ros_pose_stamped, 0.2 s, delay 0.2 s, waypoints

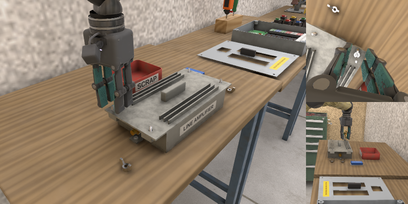R 764 -84 91, 0 0 -100, 100 -3 0, 34. Camera 466 253 352, 44 -73 -52, -86 -51 -1
pose: {position: {x: 0.7640, y: -0.0844, z: 0.0909}, orientation: {x: 0.717, y: 0.697, z: 0.003, w: 0.000}}
gripper: {position: 0.0341}

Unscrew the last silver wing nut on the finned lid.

pose: {position: {x: 0.7633, y: -0.0845, z: 0.0936}, orientation: {x: 0.931, y: 0.366, z: 0.002, w: 0.001}}
gripper: {position: 0.0380}
